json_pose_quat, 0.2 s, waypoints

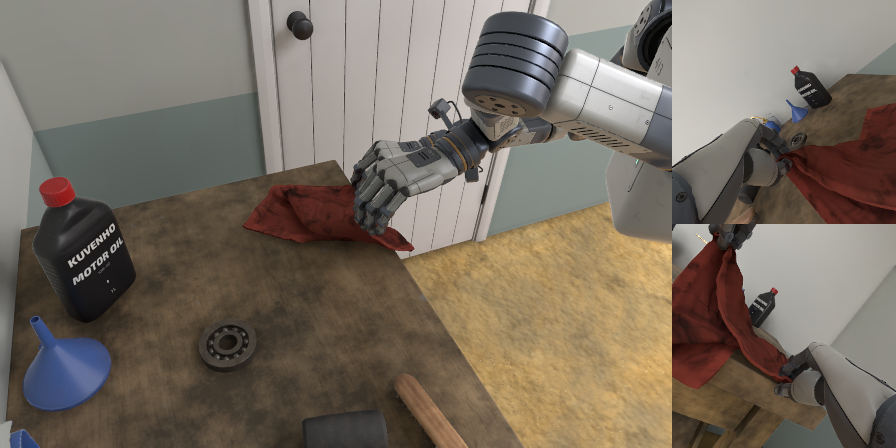R 505 -60 7, 56 32 -76, 66 38 65, 2, tips 15 43 125, 21 61 126, 4 61 127, -13 48 122, -28 49 109. L 448 152 131, 34 33 -88, -69 -54 -47, 3, tips 15 -47 122, 21 -65 125, 4 -65 124, -13 -63 121, -28 -64 109. Camera 346 736 661, 20 -71 -67, -96 -27 0
{"right": {"position": [0.505, -0.060, 0.007], "rotation": [0.175, 0.472, 0.811, 0.297], "gripper": 0.002, "thumb": [0.015, 0.043, 0.125], "index": [0.021, 0.061, 0.126], "middle": [0.004, 0.061, 0.127], "ring": [-0.013, 0.048, 0.122], "little": [-0.028, 0.049, 0.109]}, "left": {"position": [0.448, 0.152, 0.131], "rotation": [0.229, -0.874, 0.419, -0.087], "gripper": 0.003, "thumb": [0.015, -0.047, 0.122], "index": [0.021, -0.065, 0.125], "middle": [0.004, -0.065, 0.124], "ring": [-0.013, -0.063, 0.121], "little": [-0.028, -0.064, 0.109]}}

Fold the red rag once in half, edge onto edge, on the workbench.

{"right": {"position": [0.504, -0.061, 0.007], "rotation": [0.173, 0.473, 0.812, 0.295], "gripper": 0.000, "thumb": [0.017, 0.058, 0.119], "index": [0.020, 0.049, 0.123], "middle": [0.005, 0.050, 0.124], "ring": [-0.013, 0.050, 0.122], "little": [-0.028, 0.051, 0.109]}, "left": {"gripper": 0.000, "thumb": [0.018, -0.063, 0.114], "index": [0.020, -0.055, 0.122], "middle": [0.004, -0.062, 0.123]}}
